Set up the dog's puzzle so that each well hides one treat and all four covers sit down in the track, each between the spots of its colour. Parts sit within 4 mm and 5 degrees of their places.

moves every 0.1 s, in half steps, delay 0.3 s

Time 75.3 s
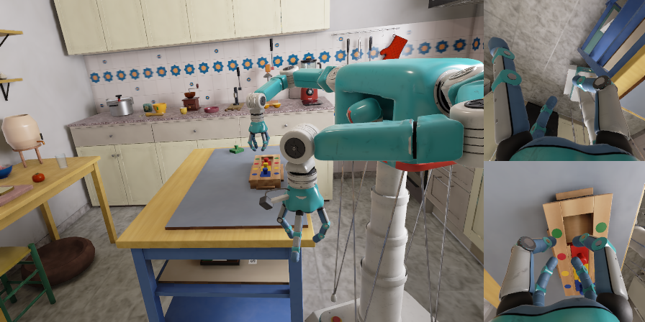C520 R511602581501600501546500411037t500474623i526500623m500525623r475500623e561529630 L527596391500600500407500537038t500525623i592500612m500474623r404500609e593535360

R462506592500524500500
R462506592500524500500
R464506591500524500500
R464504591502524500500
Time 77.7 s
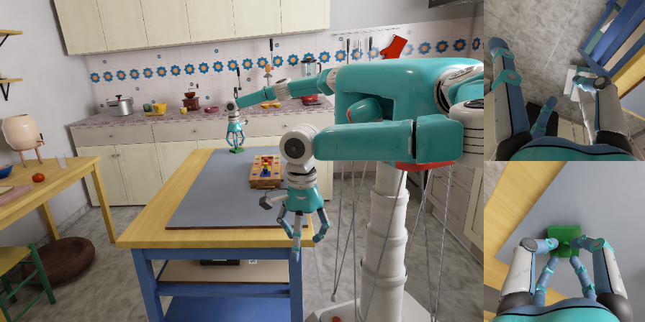C520 R484616645501600500489500401024t500481621i518500621m500518621r482500621e549544621 L527596391500600500407500537038t500525623i592500612m500474623r404500609e593535360

Rt500499502i502500503m500502503r498500503
Rt500508502i493500502m500492502r507500502
Rt500502500i495500499m500495499r505500499
Rt500501500i498500500m500498500r502500500
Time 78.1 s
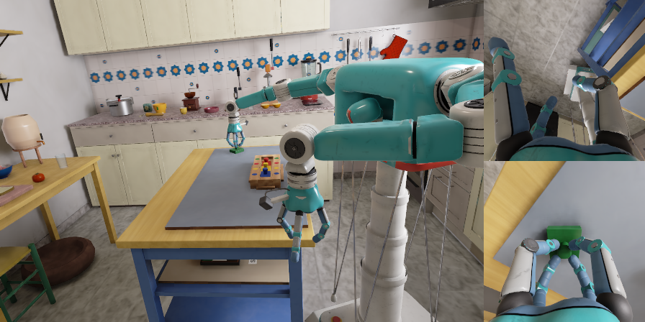C520 R484616645501600500489500401023t500482622i517500622m500518621r482500621e549544621 L527596391500600500407500537038t500525623i592500612m500474623r404500609e593535360

Rt500504498i495500498m500495498r505500498
Rt500511496i487500494m500486494r513500494
Rt500517492i478500487m500477487r522500487
Rt500517491i475500485m500475485r525500485
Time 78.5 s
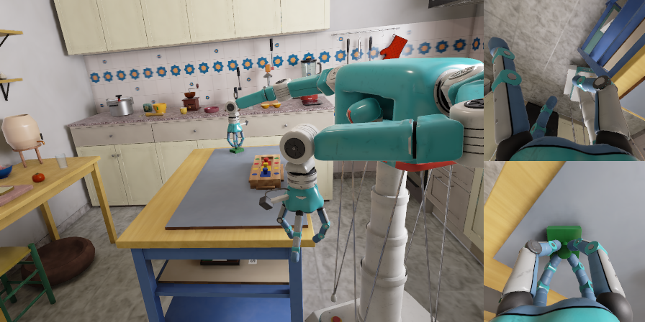C520 R484616645501600500489500401019t500484623i516500623m500516623r484500623e549544621 L527596391500600500407500537038t500525623i592500612m500474623r404500609e593535360

Ri476500485m500475484
hold
Rm500476485r523500486
hold
R500494500
R502478498
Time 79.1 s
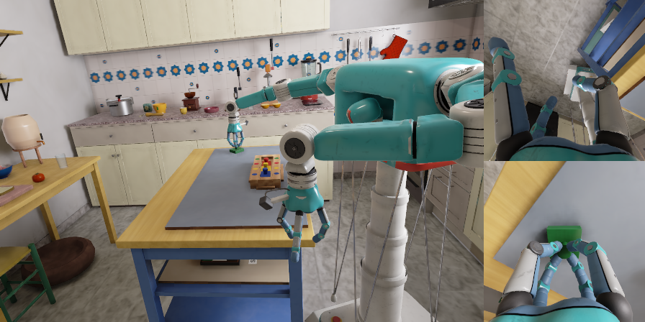C520 R484616645501600500489500401014t500486623i514500623m500514623r486500623e549544621 L527596391500600500407500537038t500525623i592500612m500474623r404500609e593535360

R505462492500498500500
R520454470500490500500
R533454445500480500500
R544464426500474500500
R549474415500472500500
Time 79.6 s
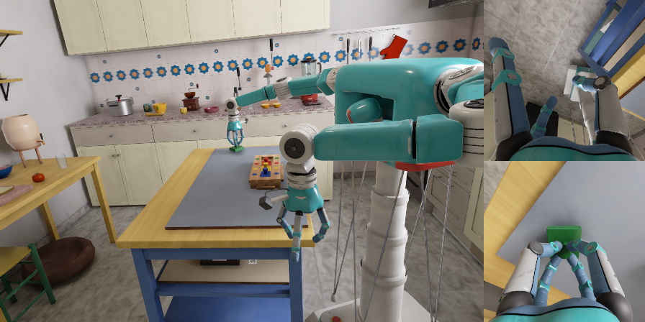C520 R484611643501600500491500400014t500486623i514500623m500514623r486500623e553539625 L527596391500600500407500537038t500525623i592500612m500474623r404500609e593535360

R551482411498470500500
R552484409498470500500
R552486409500470500500
R550484409500470500500
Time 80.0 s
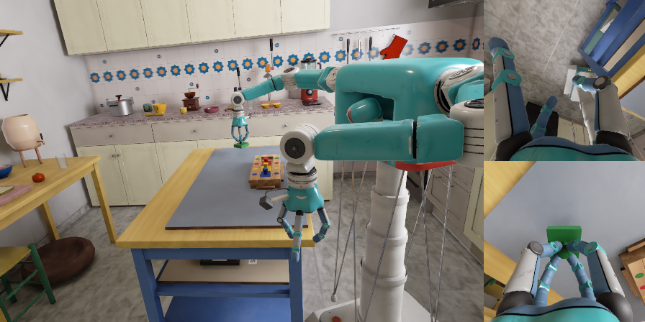C520 R494604627500600501511501401014t500486623i514500623m500514623r486500623e564529632 L527596391500600500407500537038t500525623i592500612m500474623r404500609e593535360

R551486411496472498500
R551486411494472497500
R551488411496472496500e496490496
R549490413496472498500
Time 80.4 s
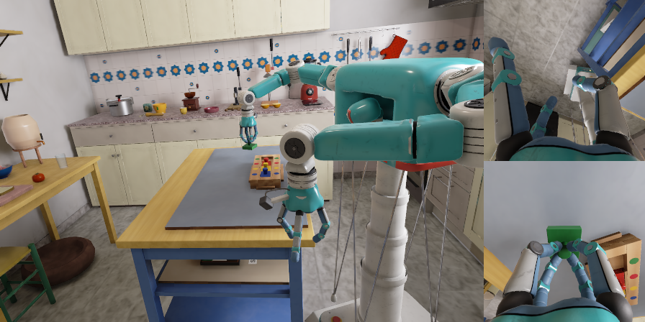C520 R505601606500600501533501406014t500486623i514500623m500514623r486500623e568523633 L527596391500600500407500537038t500525623i592500612m500474623r404500609e593535360

R545502420496474498500
R540514432496476496500
R526516454494482497500
R516514475494490497500t500517490i477501486r523501486
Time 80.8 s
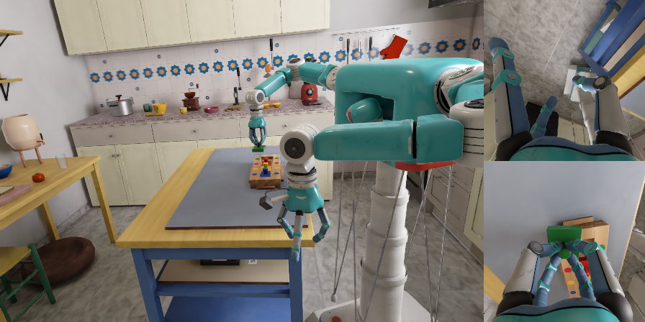C520 R516599587502600498552497415014t500486623i514500623m500514623r486500623e567523633 L527596391500600500407500537038t500525623i592500612m500474623r404500609e593535360

R509510489
R502506498
R500502500
hold
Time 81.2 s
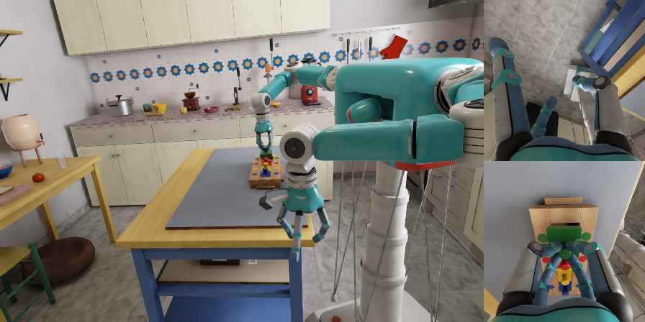C520 R521603578505600494561492421014t500486623i514500623m500514623r486500623e564527632 L527596391500600500407500537038t500525623i592500612m500474623r404500609e593535360

hold
R502498500
R502502500
R500506500502500500500
R500508502i477501486m500476484r523501486
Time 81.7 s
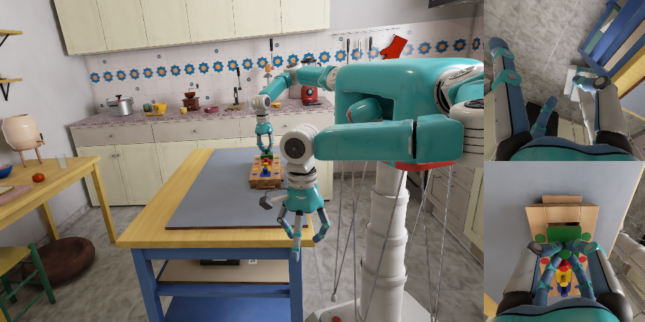C520 R521604578505600494561492421014t500486623i514500623m500514623r486500623e564527632 L527596391500600500407500537038t500525623i592500612m500474623r404500609e593535360

R500508502i477501486r523501486
R500504502500500502500i477501486r523501486
R498500504i477501486r523501486
R500500502504500504500i477501486m500476485r523501486
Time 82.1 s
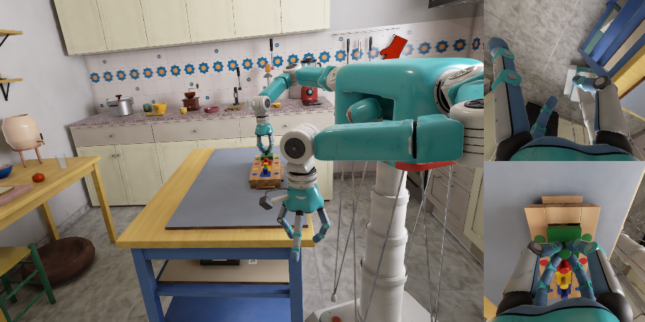C520 R521606578505600495561493421014t500486623i514500623m500514623r486500623e563529632 L527596391500600500407500537038t500525623i592500612m500474623r404500609e593535360

R504504498509500507500i477502486r523502486
R504506496509500507500i477502486r523502486
R504506496506500503500i477502486r523502486
R504506498502500502500i477502486r523502486
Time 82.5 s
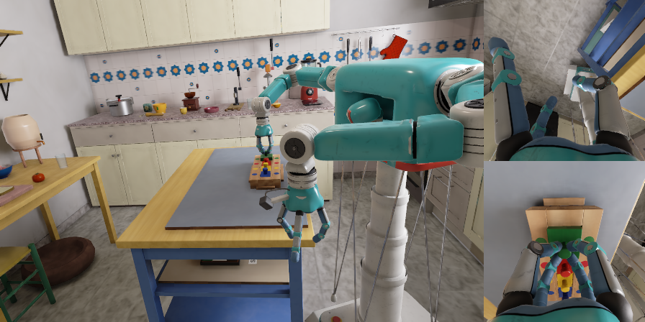C520 R521607578503600497561496421014t500486623i514500623m500514623r486500623e563529631 L527596391500600500407500537038t500525623i592500612m500474623r404500609e593535360

R502508500i477502486r523502486
R502508502i477502486r523502486
R502508500i477502486r523502486
R502510500i477502486r523502486
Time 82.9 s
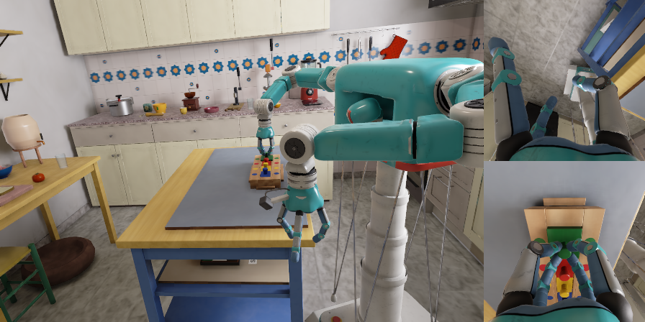C520 R521609578500600501561501421014t500486623i514500623m500514623r486500623e562531631 L527596391500600500407500537038t500525623i592500612m500474623r404500609e593535360

R502512500i477502486r523502486
R502498502i477502486r523502486
Ri478502486r523502486
Ri477502486r523502486
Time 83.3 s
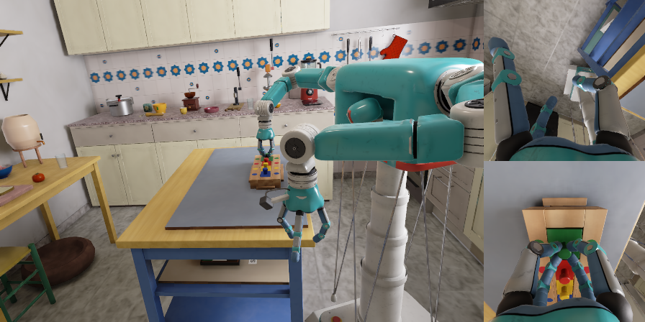C520 R521610578500600501561501421014t500486623i514500623m500514623r486500623e562531631 L527596391500600500407500537038t500525623i592500612m500474623r404500609e593535360

Ri477502486r523502486
Ri477502486r523502486
Ri477502486r523502486
Rt500511494i485501492m500484491r516501492
Rt500503499i496500499m500496499r504500499
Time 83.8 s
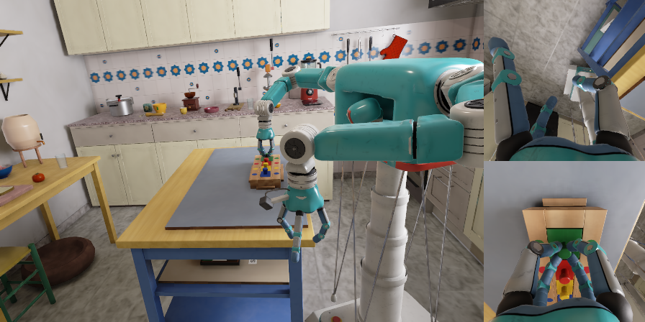C520 R521610578500600501561501421018t500485623i515500623m500516623r484500623e562531631 L527596391500600500407500537038t500525623i592500612m500474623r404500609e593535360

Rt500499500i501500500m500501500r499500500
Rt500498500i502500500m500502500r498500500
Rt500497499i503500499m500503499r497500499
Rt500495500i505500500m500505500r495500500
Rt500493500i507500500m500507500r493500500
Rt500495500m500505500r495500500
Ri503500500m500503500r497500500
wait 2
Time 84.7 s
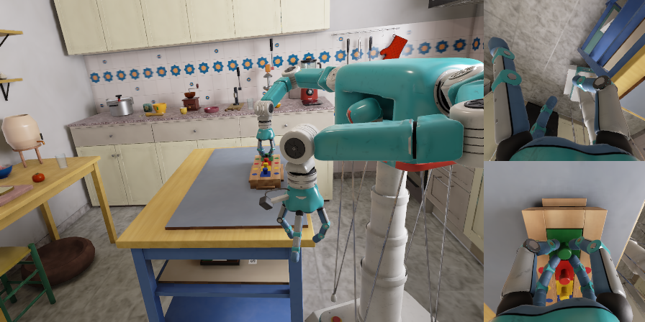C520 R521610578500600501561501421028t500479623i520500623m500521623r479500623e562531631 L527596391500600500407500537038t500525623i592500612m500474623r404500609e593535360

hold
R502478500t500496500i504500500m500504500r496500500
R502456500
R506432505i504500500m500504500
R515416513
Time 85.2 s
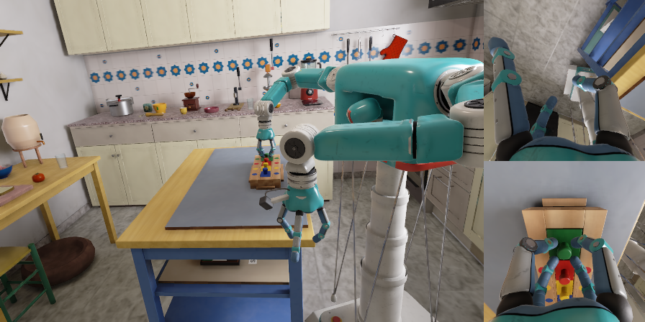C520 R521609578500600501561500421032t500477623i523500623m500523623r477500623e563530631 L527596391500600500407500537038t500525623i592500612m500474623r404500609e593535360

R533418531
R550432550
R561448561
R561460559
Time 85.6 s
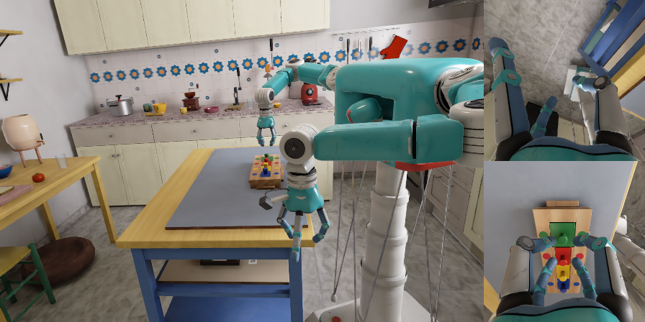C520 R525593581500600501561501421039t500474623i526500623m500526623r474500623e570518633 L527596391500600500407500537038t500525623i592500612m500474623r404500609e593535360

R548472548
R533480533
R518488519
hold
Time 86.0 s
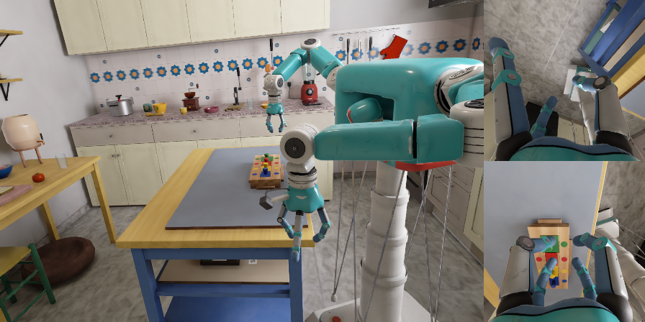C520 R537584593500600501561501421040t500474623i527500623m500527623r474500623e589498632 L527596391500600500407500537038t500525623i592500612m500474623r404500609e593535360

hold
hold
hold
hold
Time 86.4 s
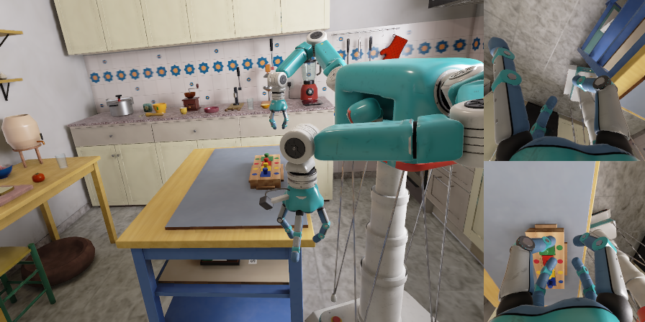C520 R539583595500600501561500421040t500474623i527500623m500527623r474500623e592495631 L527596391500600500407500537038t500525623i592500612m500474623r404500609e593535360

hold
hold
hold
hold
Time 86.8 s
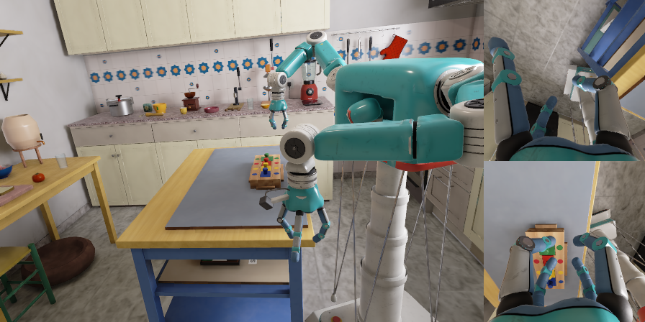C520 R539583595500600501561500421040t500474623i527500623m500527623r474500623e592495631 L527596391500600500407500537038t500525623i592500612m500474623r404500609e593535360

hold
hold
hold
